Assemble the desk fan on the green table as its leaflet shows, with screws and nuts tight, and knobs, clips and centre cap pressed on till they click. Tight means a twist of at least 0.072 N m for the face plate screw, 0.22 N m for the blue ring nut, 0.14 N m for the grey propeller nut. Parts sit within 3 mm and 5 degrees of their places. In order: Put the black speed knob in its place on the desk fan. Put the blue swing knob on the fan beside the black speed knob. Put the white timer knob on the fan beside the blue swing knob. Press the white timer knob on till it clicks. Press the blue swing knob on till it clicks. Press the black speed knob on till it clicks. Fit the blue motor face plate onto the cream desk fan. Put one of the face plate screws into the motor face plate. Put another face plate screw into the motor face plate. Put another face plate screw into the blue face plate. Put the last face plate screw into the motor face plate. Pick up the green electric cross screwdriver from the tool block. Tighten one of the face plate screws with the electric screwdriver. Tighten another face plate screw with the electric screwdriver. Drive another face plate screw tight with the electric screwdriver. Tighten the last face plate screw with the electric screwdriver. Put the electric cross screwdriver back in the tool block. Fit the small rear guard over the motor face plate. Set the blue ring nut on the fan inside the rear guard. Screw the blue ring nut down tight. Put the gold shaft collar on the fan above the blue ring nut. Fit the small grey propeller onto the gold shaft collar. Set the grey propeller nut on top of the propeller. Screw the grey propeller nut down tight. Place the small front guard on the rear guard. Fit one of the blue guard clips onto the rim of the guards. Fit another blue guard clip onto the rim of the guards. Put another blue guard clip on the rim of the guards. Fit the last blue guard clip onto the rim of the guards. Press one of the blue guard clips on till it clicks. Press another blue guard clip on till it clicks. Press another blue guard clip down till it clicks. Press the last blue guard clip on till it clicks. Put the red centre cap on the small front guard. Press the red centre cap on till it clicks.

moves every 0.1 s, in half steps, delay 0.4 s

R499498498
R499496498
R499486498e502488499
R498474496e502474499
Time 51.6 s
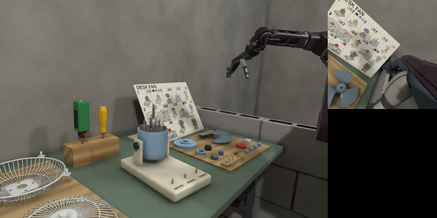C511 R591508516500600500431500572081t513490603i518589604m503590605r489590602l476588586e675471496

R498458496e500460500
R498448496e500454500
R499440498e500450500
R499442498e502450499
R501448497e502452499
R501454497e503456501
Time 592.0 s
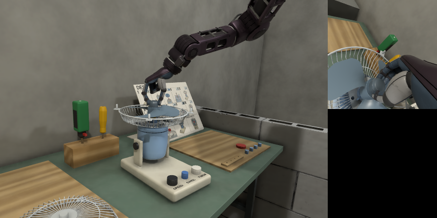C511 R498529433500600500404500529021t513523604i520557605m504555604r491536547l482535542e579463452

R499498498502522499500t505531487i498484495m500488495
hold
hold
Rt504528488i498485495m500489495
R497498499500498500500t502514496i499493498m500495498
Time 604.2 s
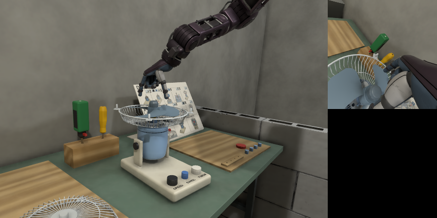C511 R496523428500600499407500536048t513497604i512578603m505536562r491534556l482533550e567453456

R448514394501456502500t501509499e422516459
R448514394501456502500t500500499i501497499
R448516394500456500500t500501499i501495498m500500498r500500498l501500499
R446514395500456500500t500500499i500500501m500501500r501500500l501500500
R448514392500456500500t500502500r501500500e416496436
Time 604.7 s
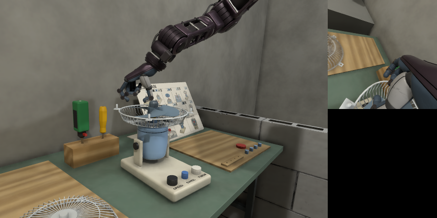C511 R484527404501600500400501502021t513515591i514561592m505536562r491534556l482533550e548458448

R448514392500456500500t500500501i499501501m500500501r500500501l500500501e415490428
R448514394500456500500t500503500i500497499m500500499r499500499l500500499e419486422
R450514397500458500500t501502500i500500499m500499500r499500500l500500501e422484414
R451514399498458501500i500501500e425478406
R455514410499462503500m500500501l500500501e437480407
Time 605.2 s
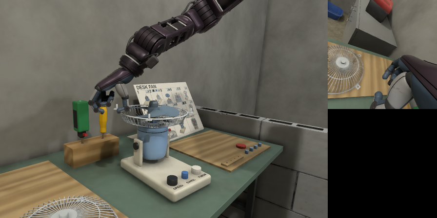C511 R471531379501600500406501466018t514518590i514559592m505537562r492534555l483533550e529458433

R463514424501470502500e456492417
R477520451501482502500e479508440
R489526474500490500500e497522462
R499522492e504520483
Re501510493
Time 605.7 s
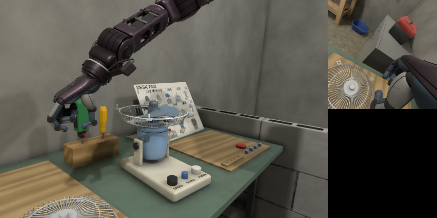C511 R459535356500600500422500437015t514520590i514559591m505536562r491534556l482533550e513455412

hold
hold
hold
hold
hold
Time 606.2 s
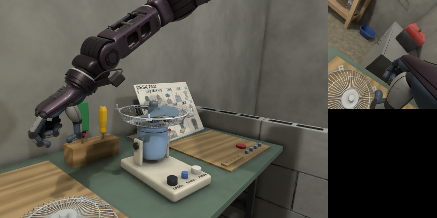C511 R457539352500600500427500432016t514520590i514559591m505537563r491534556l482533550e512457407

R503500501
hold
hold
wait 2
R502506499e501510502
R502520499e501522502
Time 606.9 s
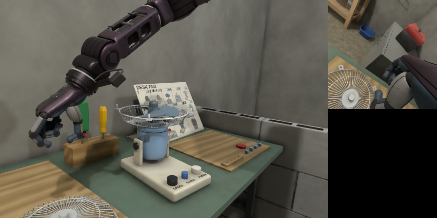C511 R457539352500600500427500432016t514520590i514559591m505537563r491534556l482533550e512457408

R502536499e501538502
R501550497e501550497
R501560497e502558495
R501560497e502558495
R501554497e501552497
R499546498e500546500
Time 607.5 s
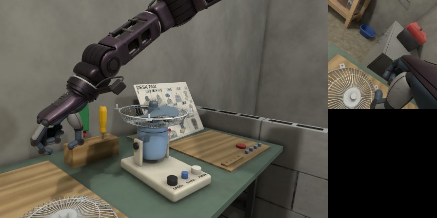C511 R457545352500600500427501432016t514520590i514559591m505537563r491534556l482533550e512463408

R500546500e500546500
R500544500e501546502
R502546499e501546502
R502546499e499546503
R502544499e499546503
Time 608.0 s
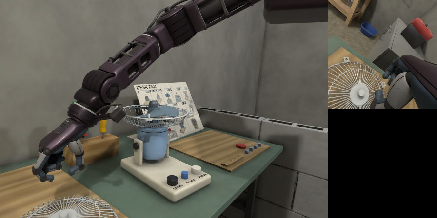C511 R457558352500600500427500432016t514520590i514559591m505537563r491534556l482533550e512476407

R501538497e500544504
R501526497e499532507
Re500514504
hold
hold
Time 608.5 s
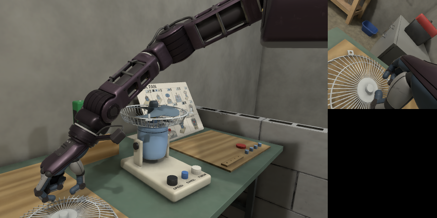C511 R457569352500600500427501432016t514520590i514559591m505537563r491534556l482533550e512487407

hold
hold
hold
R499504498
R501508497
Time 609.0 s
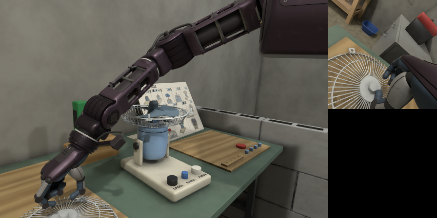C511 R457570352500600500427500432016t514520590i514559591m505537563r491534556l482533550e512489408

R500512496
R500512496e507516495
R500512496
R501512497
R500514496
R500514496
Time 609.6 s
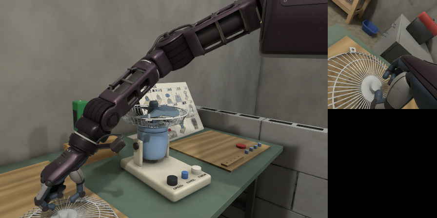C511 R457572351500600500427500432016t514520590i514559591m505537563r491534556l482533550e512490406

R499512498e508516494
R502512499
R502512499
R502512499
hold
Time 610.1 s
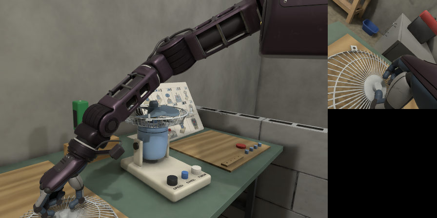C511 R457575351500600500427500432016t514520590i514559591m505537563r491534556l482533550e513493405

R499504498
hold
hold
R502500499
Rt500505500i500495500
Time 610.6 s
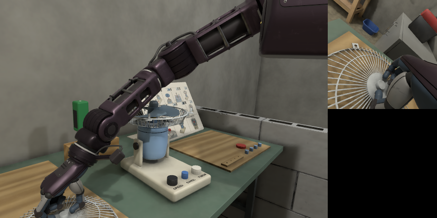C511 R457577351500600500426500432016t514520590i514559591m505537563r491534556l482533550e514495404

hold
Ri501495500
Rt500498500i501495500
Ri501495500
Ri500495500
Rt500501499i500499499
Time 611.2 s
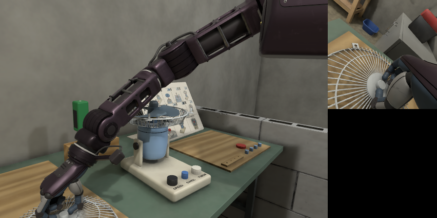C511 R457577351500600500427500432010t514524590i515555592m505537563r491534556l482533550e514495403

Rt500505499i500497498m500500498r500500498l500500498
Rt500508497i501495496m500500497
Rt500508498i501494497r500500497l501500498
Rt501508497i502492497m500500497l501500498
Rm500500497r500500498
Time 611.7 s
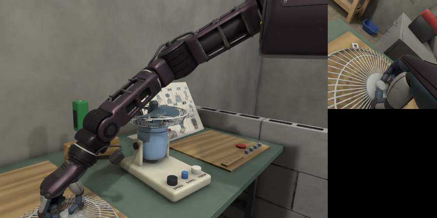C511 R457577351500600500427500432009t514522590i515550591m505537562r491534555l482533550e514495403

R502490499t501508497r500500498l501500498
R502470499m500500497r500500498l500500498e508498523
R503442503i500491495r500500498e507488543
R509418516500502500500e507472562
R514404527m500500498r500501498l500501498e505452574
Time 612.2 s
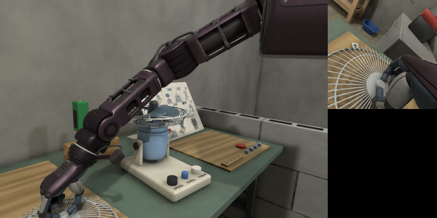C511 R457577351500600500426501432006t515525590i516550592m505537557r492533552l483533547e514495404

R519402535e509446577
R522404541500502500500e512442575
R524404542m500501499r500501498l500501499e515440572
R522404543e517438565
R524406542499502498500e519438559
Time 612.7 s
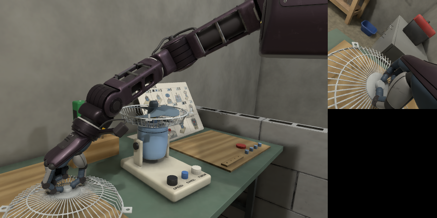C511 R459559355500600500426500433006t515525591i515550592m505537554r492534549l482534544e516488417

R522406543e522438556
R524406542499502498500e522432552
R524404540e525430548
R524404542501502497500e530436546
R522404541e533436542
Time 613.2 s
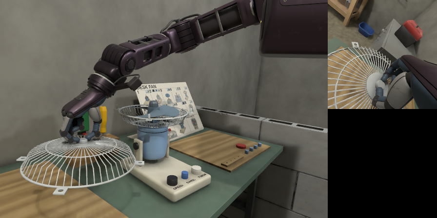C511 R464537366500600500425500434007t515525591i515550592m505538553r492535547l482535543e521474433

R522406541501502497500e533438536
R522404541500502500500e537438536
R524404540
R525406544500502500500
R527412549501504497500
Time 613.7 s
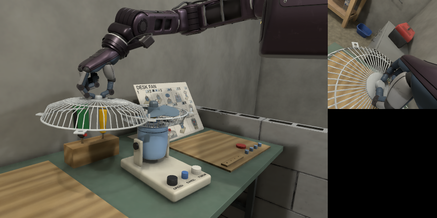C511 R470515376500600500424500435007t515525591i515550592m505538553r492535547l482535543e528459443

R529424557
R536442569499504498500
R541468580
R546498587500504500500e585504536
R544526583502504499500
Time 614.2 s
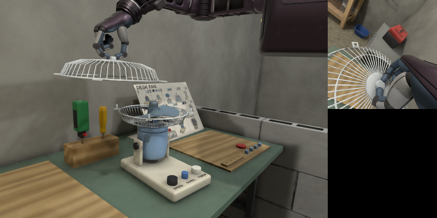C511 R475494388500600501422500437007t515525591i515550592m505538553r492535547l482535543e539448451

R542546578501504497500
R538556573501504497500
R538562573
R538564573500504500500
R538562573500504500500
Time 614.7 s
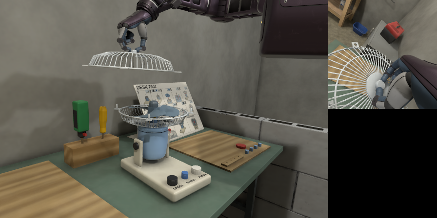C511 R485494408500600500420500439007t515525591i515550592m505538553r492535547l482535543e558450459

R536560569
R533554562502504499500
R527548547
R516540528
R507530512
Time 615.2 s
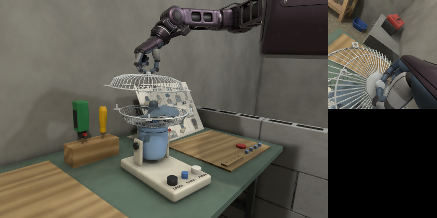C511 R494509426500600500419500442007t515525591i515550592m505538553r492535547l482535543e574457462

R501516502
hold
hold
hold
hold
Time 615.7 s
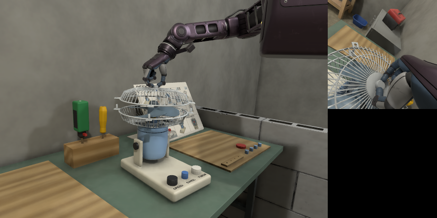C511 R498518433501600500418501443007t515525591i515550592m505538553r492535547l482535543e578460462

hold
R498498496e498490501
Re498490501
R498496496
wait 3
R498506496504500498500
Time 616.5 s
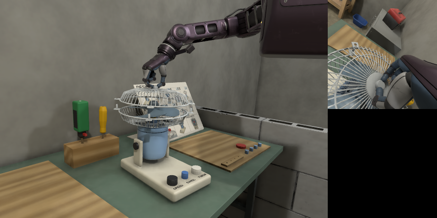C511 R498519433501600501418501443007t515525591i515550592m505538553r492535547l482535543e578459462

R497512497506500498500
R497510497
hold
R499500498
hold
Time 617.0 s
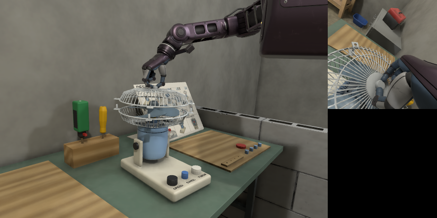C511 R498519433502600502418503443007t515525591i515550592m505538553r492535547l482535543e577459462

hold
R501498497502502499500
R501500497501502497500
R501502497
R498506496
R498510496
R499510498
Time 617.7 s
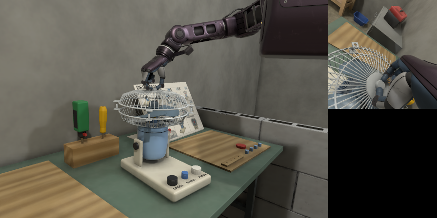C511 R497520433502600503418504443007t515525591i515550592m505538553r492535547l482535543e576459462

R501510497
R501510497
R500510496
R501510497
R499508498
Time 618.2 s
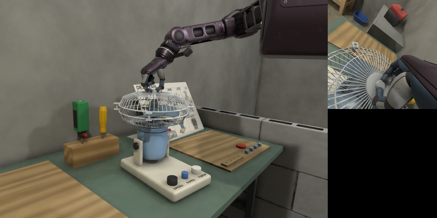C511 R497522433503600503417504444007t515525591i515550592m505538553r492535547l482535543e576460462

R499508498
R499508498
R501506497
R501504497
Rt500508496i502492496m500500499r500501499
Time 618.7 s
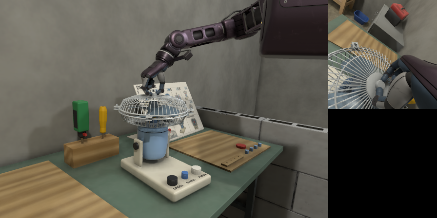C511 R497525433503600503418504444007t515525591i515550592m505538553r492535547l482535543e575461462

hold
R501498497
hold
hold
hold
hold
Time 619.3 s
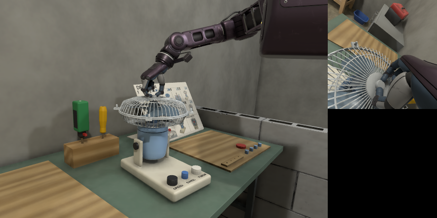C511 R497526433503600503417504444007t515525591i516550592m505538552r492536547l482535543e575462462

hold
Rt500505498i500495498
Rt500501500i500499500
Rt500498500i500502500
Rt500496500i500504500
Rt499493500i499509499m500500502r500499501l500500501
Rm500499505r500497503l500499503
Rt500498500m500499507r500499505
Ri499501500m500499506r500499504l501498503
Rm500500505l501499503
Rt500501500r500501503
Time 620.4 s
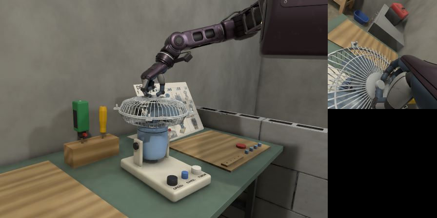C511 R497526433503600503418504444015t514520591i515557592m505538553r492535547l481535544e575462462

Rr500501503l500499502
Rm500500501l500500502
R498492496
R498474496r500499501
R501454497
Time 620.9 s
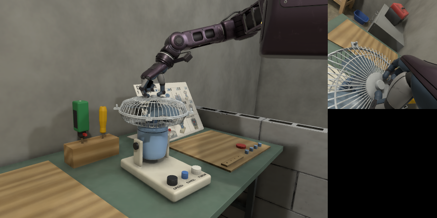C511 R497526433503600503418504444016t514519591i514559592m505536561r492534553l482533548e575462462

R501438497
R501436497
R498446496
R501464497
R501482497
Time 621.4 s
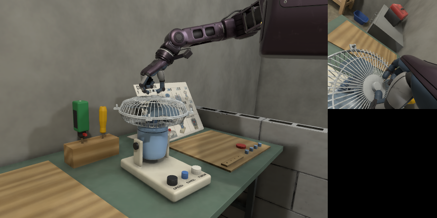C511 R497520433503600503418504444016t514520591i514559592m505536562r492534555l482533550e576459462

hold
R499498498
hold
hold
B497497492
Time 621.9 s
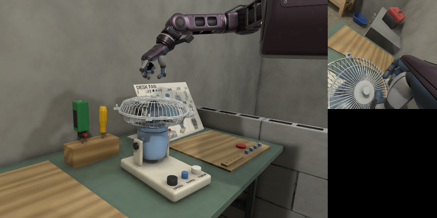C511 R497511433503600503417504444016t514520591i514559592m505536562r492534555l482533550e577457462

B490491476
B482485458
B476480444
B474478438
B474479439
B478482449
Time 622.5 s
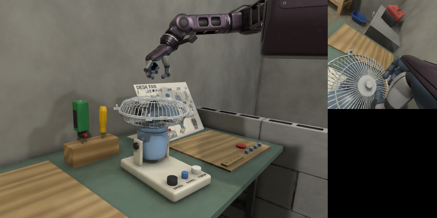C511 R506511438504600503414505449016t514520591i514559592m505536562r492534555l482533550e590457463

R491500493 B484487463
B493494483
hold
hold
hold
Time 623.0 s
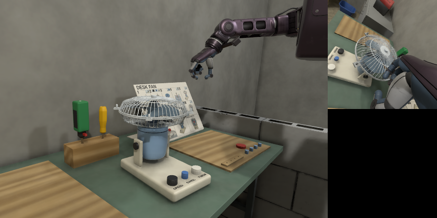C511 R543511452503600502406504466016t514520591i514559592m505536562r492534555l482533550e627457461

hold
hold
hold
hold
hold
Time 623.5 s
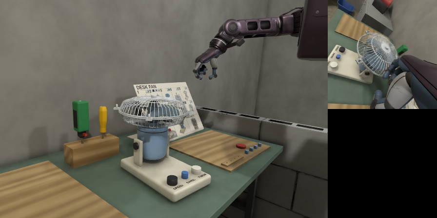C511 R543511453504600502406504467016t514520591i514559592m505536562r492534555l482533550e628457461

Ri500501502
Rt500495506i498507508
Rt500484513i498518513
Rt501476512i499524510
Rt501475506i501520504
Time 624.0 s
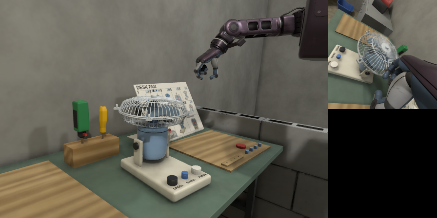C511 R543511453504600502406504467016t514520591i514559592m505536562r492534555l482533550e628457461

Rt498484501i501510500
Ri501505499
Ri500502499
hold
R507504501500504500500t500512501i500485501
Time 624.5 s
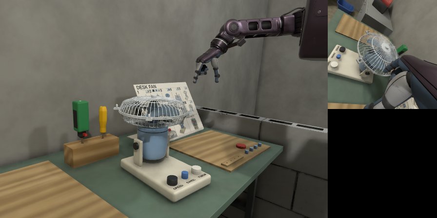C511 R543511453504600502406504467059t514490604i513587604m505536562r492534555l482533550e628457461

R517512510500512500500t500516501i500483501
R534526518500522500500i500484501
R550538526501532502500t500511500i500487500
R562548532501538502500t500513500i500487500
R566550537501540502500t500503500i500498500
R566550537500542500500t500507500i500496500m500500499
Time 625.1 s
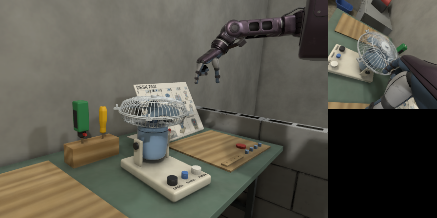C511 R545512454504600502404504471041t513502605i513574605m505536562r492534555l482533550e632458460

R566552537500542500500t500502500i500497500m500500501
R564550538501542502500t500503500
R565552540503542501500t500504500m500500501
R567552539503542501500i500498500
R566552537500542500500t500508499i500493499m500500498r500500499l500500499
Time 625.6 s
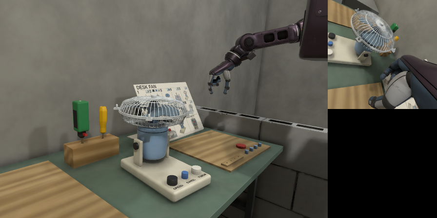C511 R560524463503600501400503502024t513513605i513563605m505536562r492534555l482533550e646460454

R566552537500542500500t500502500i500498500m500500499r499500500l501500500
R564552538500544500500i500501500r500500501
R564552538503542501500m500500501r500500501l500500501
R564552538503542501500
R564552538501542502500
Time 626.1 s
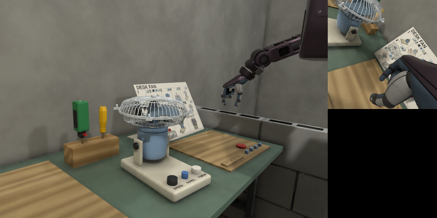C511 R576536472502600500407502536014t513520604i513557605m505536562r492534555l482533549e654460449

R565552540501544502500
R567552539500544500500
R565550540502544499500
R564550538503542501500
R564552538501542502500
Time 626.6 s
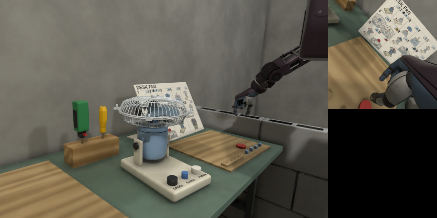C511 R591549481501600500424501565016t513519605i513559605m505536562r492534556l482533550e656461448

R564552538501542502500
R562550539500542500500
R556546535502538499500
R549540527502534499500e478522509
R535538520502524499500
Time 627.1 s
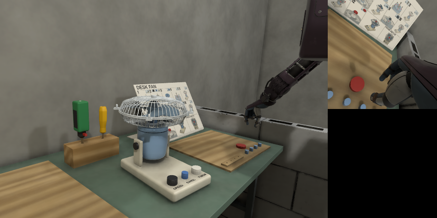C511 R607561491500600500451501587016t513519605i513559605m505536562r492534556l482533550e653465449

R518536512501514502500
R508530503500506500500
hold
hold
hold
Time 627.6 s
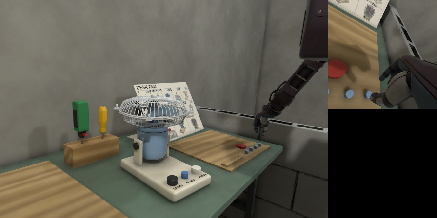C511 R619572498500600500475500597016t513519605i513559605m505536562r492534556l482533550e648471451

hold
hold
R498498501
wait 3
R499510498
R500522496
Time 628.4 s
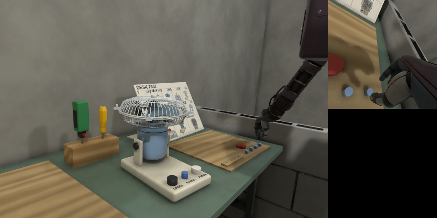C511 R619575498500600500477500597016t513519605i513559605m505536562r492534556l482533550e647472451

R501534493
R501538493
R500532496
R499524498
R497512499
hold
